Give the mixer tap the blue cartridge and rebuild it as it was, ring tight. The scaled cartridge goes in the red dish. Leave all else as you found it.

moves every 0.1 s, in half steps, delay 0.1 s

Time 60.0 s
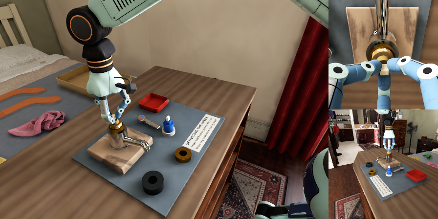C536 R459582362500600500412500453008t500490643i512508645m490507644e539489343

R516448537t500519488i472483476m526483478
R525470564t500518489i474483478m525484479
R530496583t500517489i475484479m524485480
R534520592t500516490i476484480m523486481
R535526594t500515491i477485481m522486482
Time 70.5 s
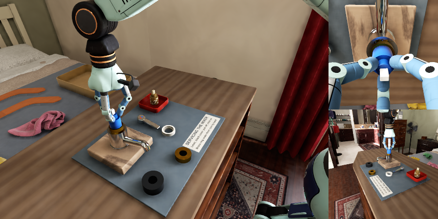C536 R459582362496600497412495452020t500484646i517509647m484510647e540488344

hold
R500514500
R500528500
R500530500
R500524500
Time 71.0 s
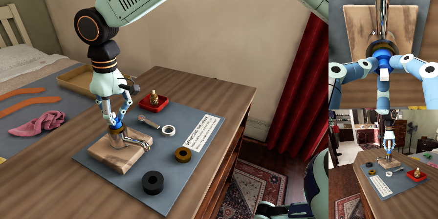C536 R459587362496600497412495452020t500484646i517509647m484509647e539490344

R500514500
hold
Rt500513494i482490489
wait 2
R500502500t500504497i490494494m510494494
R500500500t500489500i505503498m494503498
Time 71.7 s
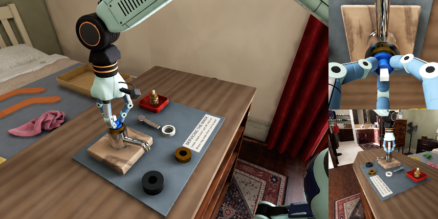C536 R459588362496600497412495452020t500484646i517509647m484509647e539490344

R500500500500502500500t500478501i516510500m483510500
R500498500t500477502i519512501m481512501
R500488500t500486501i514508501m486508501
R500476500t500495500
R500464500m498501500
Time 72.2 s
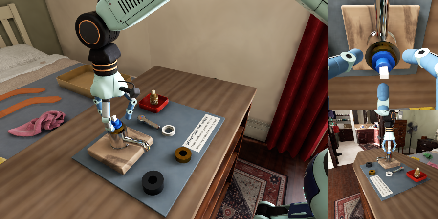C536 R459587362496600497412495453062t500460647i534519647m467519647e539490344

R506460498500498500500
R525464493500492500500
R547472490502484499500
R571492486501480498500
R588514481501478498500
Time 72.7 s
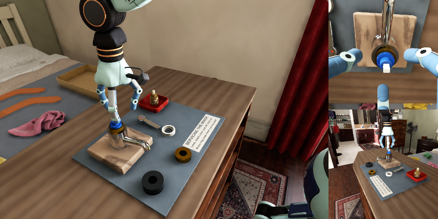C536 R469578360496600498417495444063t500460647i535520646m466520647e548479342

R593530482501480498500
R593536482501480498500
R590542481501480498500
R586546482501480498500
R580550483501478498500
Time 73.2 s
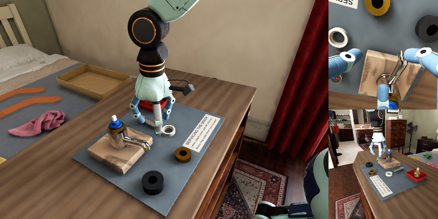C536 R494589355497600499429497429063t500460647i535520646m466520647e559469340

R568550484501480498500
R557550487501480496500
R543548491501480496500
R528540495501480498500
R514532498499480498500
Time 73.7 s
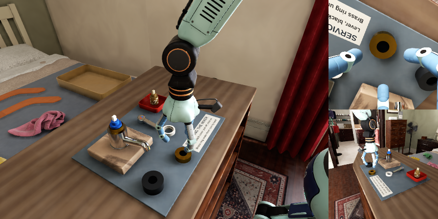C536 R508602352499600500445500417063t500460647i535520646m466520647e559469340

R506518498499488498500
hold
hold
hold
R500506500500488500500
R501514502500478500500
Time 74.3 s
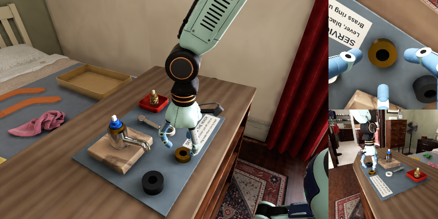C536 R509604352500600500449500414063t500460647i535520646m466520647e557470341

R501522502500474500500
R500528500500474500500
R500534500500474500500
R500536500501474502500
R500532500501474502500
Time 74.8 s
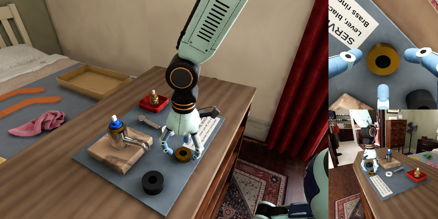C536 R509612352500600500473500404063t500460647i535520646m466520647e552475342

R500520500500476500500
R500510500500486500500
hold
hold
hold
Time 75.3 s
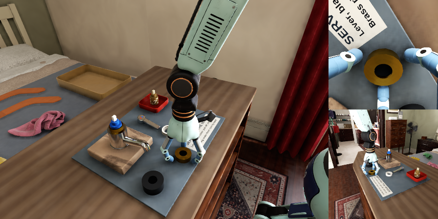C536 R509615352500600500487500401063t500460647i535520646m466520647e550477343

Rt500505500i491495500m509495500
hold
Rt500505500i496498500m505497500
Rt500505500m503498500
Rt500505500m501500500
Rt500508497i488493496m512493496
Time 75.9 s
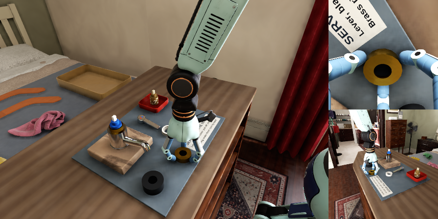C536 R509615352500600500487500401050t500466647i529516647m472516647e550477343

Rt500519492i474485488m525485487
Rt500526488i466480480m534480479
R500496500t500524490i469482483m531482482
R500490500t500523491i470483484m529483484
R500482500t500522491i471484485m528484485
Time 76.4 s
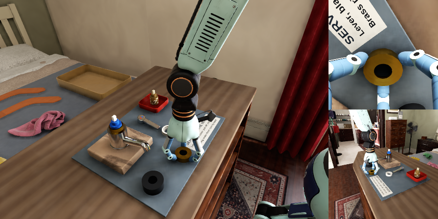C536 R509615352500600500486500401044t500469646i527515646m475514646e550477343

R502474499t500521491i472484485m527484485
R498466501500490500500i472484486m526484486
R492460502500476500500
R482454503500468500500
R470448506500464500500
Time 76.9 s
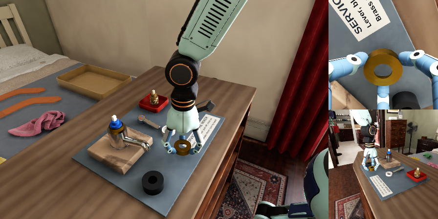C536 R507605353500600500501500400044t500469646i527515646m475514646e556471341

R459446509499464498500
R447442510500464500500
R437442512500462500500
R431446514500462500500
R429452514500464500500
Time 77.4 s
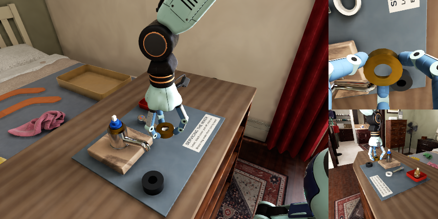C536 R494591355500600500533500406044t500469646i527515646m475514646e557470340

R427454515500464500500
R427458515500464500500
R423462516500464500500
R427470515501466502500
R433476513501464502500
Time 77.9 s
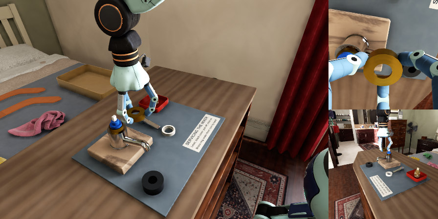C536 R474579359501600500563499422044t500469646i527515646m475514646e550476341

R439484512501464502500
R447494510500464500500
R460506506500464500500
R476516504501464502500
R488516503501472502500
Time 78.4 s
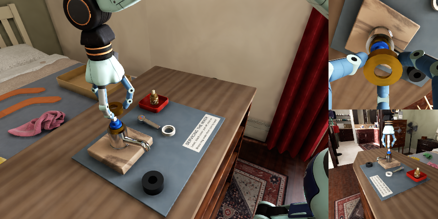C536 R460577362501600500585499448044t500469646i527515646m475514646e540487342

R496506501500486500500
hold
R500500500
hold
R502508499
R502520499
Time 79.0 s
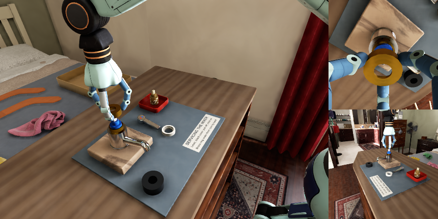C536 R459579362500600500590500457044t500469646i527515646m475514646e539489342

R500530500
R500536500
R500534500
R500530500
R502522499
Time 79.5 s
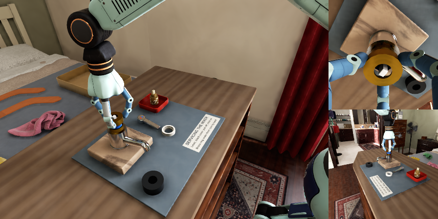C536 R459587362501600500590500457044t500469646i527515646m475514646e537492343

R500514500
R500508500
hold
R500502500
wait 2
Rt500528487i465479478m534479478
R500502500500502500500t500529486i463478476m536478476
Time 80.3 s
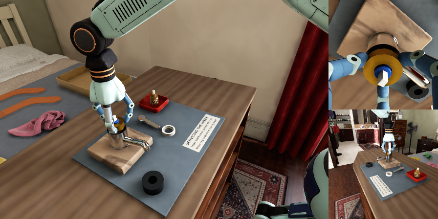C536 R459590362500600500590500457044t500469646i526515646m475514646e536493343

R500502500500508500500
R500502500500516500500
R500502500500534500500
R500502500500556500500
R501502502500584500500
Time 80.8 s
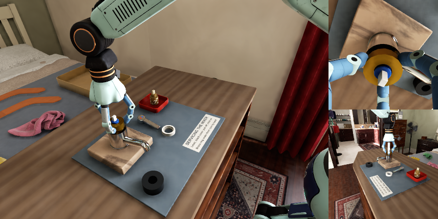C536 R459591362500600500576500435044t500469646i526515646m475514646e536493343

R501502502500606500500
R501502502500616500500
R500502502500620500500
R500502502500616500500
R500502502500616500500
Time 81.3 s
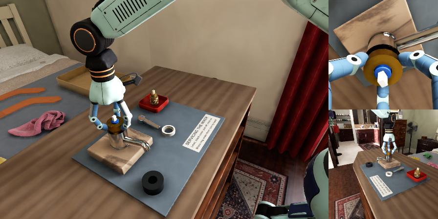C536 R459591362500600500479500402044t500469646i526515646m475514646e536493343

R500502500500616500500
R502502499500618500500
R502502499500616500500
R502502499500616500500
R502502499500618500500
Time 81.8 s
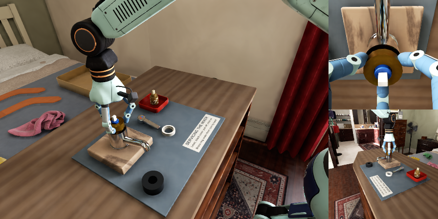C536 R459591362500600500407500464044t500469645i526515646m475514646e537493343

R502502499500618500500
R501502498500616500500
R499502498500616500500
R499502498500618500500
R499502498500616500500
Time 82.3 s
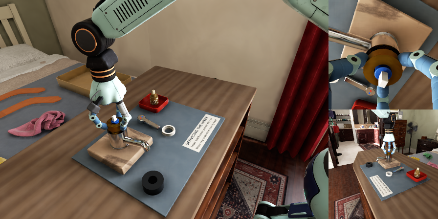C536 R459591362500600500427500568044t500469645i526515646m475514646e537493343

R499502498500618500500
R499502498500618500500
R499502498500616500500
R498502499500618500500
R498502499500618500500i464477475
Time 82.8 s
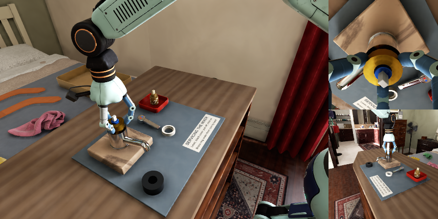C536 R459591362500600500538500592044t500469645i526515646m475514646e536493343

R498502499500620500500
R498502499500616500500
R498502499501612502500
R498502501501594502500
R498502501500568500500
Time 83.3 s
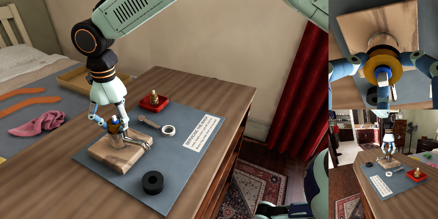C536 R459591362500600500599500514044t500469645i526515646m475514646e537493343

R498502501500536500500
R498502500500512500500
hold
hold
R498502501500498500500t500522491i471482484m528482484
R498502501500496500500t500508497i489493496m510493496
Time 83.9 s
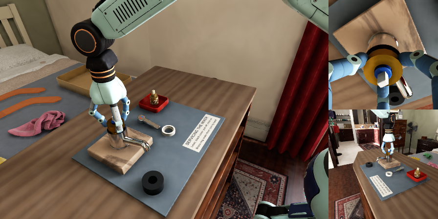C536 R459591362500600500600500497044t500469645i526515646m475514646e536493343

R498502501500492500500t500499500i501500500m499500500
R498502501500484500500t500497500i503501500m498502500
R498502501500464500500t500495500i504502500m497502500
R498500501500442500500t500493500i505502500m494504500
R500498500500416500500t500496500i504502500m494505500
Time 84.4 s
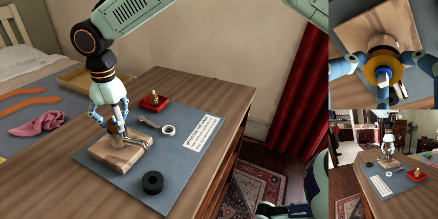C536 R459591362500600500599500517053t500465646i530517646m471516646e536493343

R500498500500394500500t500499501m496503501
R500498500498384501500t500500501m499501500
R500498500498382501500
R501498502500382500500
R500498500500384500500
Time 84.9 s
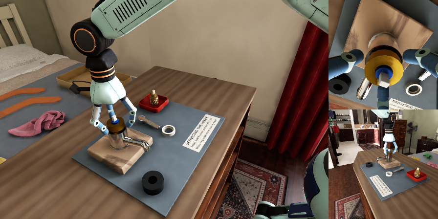C536 R459591362500600500547500588061t500462647i533519646m466519646e537493343

R500500500500384500500
R500500500500382500500
R500500500500382500500
R500500500500384500500
R500500500500384500500
